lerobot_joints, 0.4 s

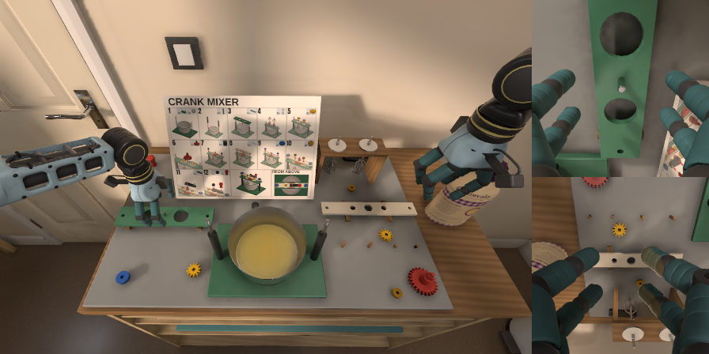R joints 97 75 -89 114 95 -97 -52, 423 -327 1123, 0 1 -100, -1 100 1, 33, tips 18 -25 131, 19 25 131, -19 25 131, -19 -24 131. L joints 81 53 -103 89 85 -70 -143, 500 285 927, 0 0 -100, 100 0 0, 73, tips 19 45 131, 19 -45 131, -19 -45 131, -19 45 131. Torso joints 803. Base. Head 0 50. Camera 131 0 1499, 64 0 -77, 0 -100 0
{"right_j1.pos": 97.4, "right_j2.pos": 75.4, "right_j3.pos": -88.7, "right_j4.pos": 113.5, "right_j5.pos": 95.3, "right_j6.pos": -96.6, "right_j7.pos": -52.2, "right_grip.pos": 30, "right_thumb_x.pos": 18.4, "right_thumb_y.pos": -24.6, "right_thumb_z.pos": 130.8, "right_index_x.pos": 18.6, "right_index_y.pos": 24.8, "right_index_z.pos": 131.2, "right_middle_x.pos": -18.6, "right_middle_y.pos": 24.5, "right_middle_z.pos": 130.9, "right_ring_x.pos": -18.6, "right_ring_y.pos": -24.4, "right_ring_z.pos": 130.8, "left_j1.pos": 81.0, "left_j2.pos": 52.6, "left_j3.pos": -102.9, "left_j4.pos": 88.5, "left_j5.pos": 84.8, "left_j6.pos": -69.8, "left_j7.pos": -142.8, "left_grip.pos": 65, "left_thumb_x.pos": 18.6, "left_thumb_y.pos": 44.6, "left_thumb_z.pos": 131.2, "left_index_x.pos": 18.6, "left_index_y.pos": -44.6, "left_index_z.pos": 131.2, "left_middle_x.pos": -18.6, "left_middle_y.pos": -44.9, "left_middle_z.pos": 131.1, "left_ring_x.pos": -18.6, "left_ring_y.pos": 44.8, "left_ring_z.pos": 130.9, "t1.pos": 803.3, "forward.pos": 0.0, "left.pos": 0.0, "turn_left.pos": 0.0, "pan.pos": 0.1, "tilt.pos": 50.0}

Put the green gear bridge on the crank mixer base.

{"right_j1.pos": 97.2, "right_j2.pos": 75.5, "right_j3.pos": -88.8, "right_j4.pos": 113.6, "right_j5.pos": 95.2, "right_j6.pos": -96.4, "right_j7.pos": -52.2, "right_grip.pos": 30, "right_thumb_x.pos": 18.4, "right_thumb_y.pos": -25.4, "right_thumb_z.pos": 130.9, "right_index_x.pos": 18.6, "right_index_y.pos": 24.9, "right_index_z.pos": 131.1, "right_middle_x.pos": -18.6, "right_middle_y.pos": 24.6, "right_middle_z.pos": 130.8, "right_ring_x.pos": -18.6, "right_ring_y.pos": -24.0, "right_ring_z.pos": 130.9, "left_j1.pos": 77.5, "left_j2.pos": 49.5, "left_j3.pos": -105.5, "left_j4.pos": 83.9, "left_j5.pos": 83.8, "left_j6.pos": -64.4, "left_j7.pos": -143.3, "left_grip.pos": 66, "left_thumb_x.pos": 18.6, "left_thumb_y.pos": 44.8, "left_thumb_z.pos": 131.2, "left_index_x.pos": 18.6, "left_index_y.pos": -45.1, "left_index_z.pos": 131.3, "left_middle_x.pos": -18.6, "left_middle_y.pos": -45.3, "left_middle_z.pos": 131.0, "left_ring_x.pos": -18.6, "left_ring_y.pos": 45.2, "left_ring_z.pos": 130.8, "t1.pos": 805.1, "forward.pos": 0.0, "left.pos": 0.0, "turn_left.pos": 0.0, "pan.pos": 0.2, "tilt.pos": 50.0}
